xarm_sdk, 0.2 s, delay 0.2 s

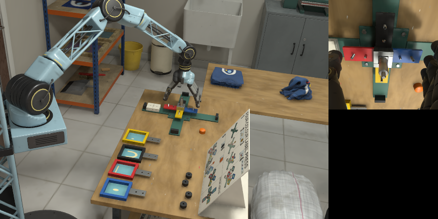R 842 194 85, 0 -3 -100, 83 -55 2, 152, tips 0 -90 177, 30 94 177, 0 89 178, -30 91 178. Base. Camera -27 -1409 1117, 37 77 -52, 92 -39 7
arm.set_servo_cartesian([842.3, 193.7, 85.4, 179.1, 1.4, 56.5])
arm.set_gripper_position(850)
arm.move_thumb(0.0, -89.7, 176.7)
arm.move_index(30.3, 93.6, 177.0)
arm.move_middle(0.0, 89.4, 178.3)
arm.move_ring(-30.3, 91.4, 177.8)
base.move(0.0, 0.0, 0.0)

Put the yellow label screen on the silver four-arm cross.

arm.set_servo_cartesian([842.5, 193.9, 94.4, 179.1, 1.4, 56.5])
arm.set_gripper_position(801)
arm.move_thumb(0.0, -83.4, 175.9)
arm.move_index(30.3, 81.7, 177.9)
arm.move_middle(0.0, 80.7, 178.2)
arm.move_ring(-30.3, 82.0, 178.2)
